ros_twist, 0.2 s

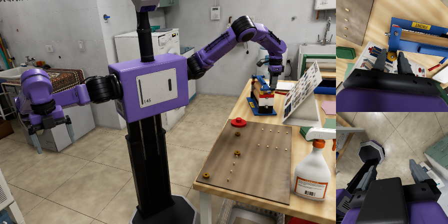R 258 -460 270, 0 0 -100, 0 -100 0, 94. L 202 694 190, 0 0 -100, -79 62 1, 33. Base. Camera 1044 -433 661, -81 42 -42, 49 87 -9

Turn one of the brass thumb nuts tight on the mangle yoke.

right_twist: {linear: {x: 0.000, y: 0.000, z: 0.000}, angular: {x: 0.00, y: 0.00, z: 0.00}}
right_gripper: {position: 0.094}
left_twist: {linear: {x: 0.000, y: 0.000, z: 0.004}, angular: {x: 0.00, y: 0.01, z: 2.06}}
left_gripper: {position: 0.033}
cmd_vel: {linear: {x: 0.000, y: 0.000}, angular: {z: 0.00}}
